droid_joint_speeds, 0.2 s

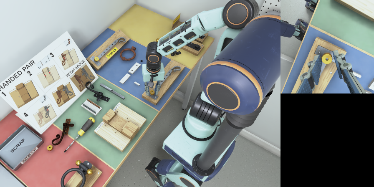R joints 79 26 83 140 -40 44 -104, 321 -27 63, 0 -1 -100, 67 74 -1, 31. Torso joints 364. Base. Camera -82 506 1045, 37 -41 -83, -74 -67 -1

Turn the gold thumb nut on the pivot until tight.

[0.07, 0.52, 0.25, -0.03, -0.49, 0.38, -1.39, 0.77, 0.000, 0.000, 0.000, 0.00]
